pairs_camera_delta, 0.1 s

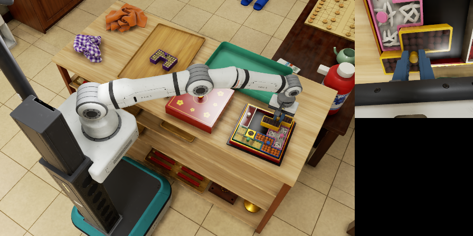R 445 0 1483, 3 56 83, -89 -37 28, 15. Base. Camera 1314, -2 -56 -83

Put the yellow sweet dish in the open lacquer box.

position x=+0 y=+3 z=+4 rotation rx=+0.0 ry=+0.1 rz=+0.0 grip=-15 | base forward=+0 left=+0 turn_left=+0.0
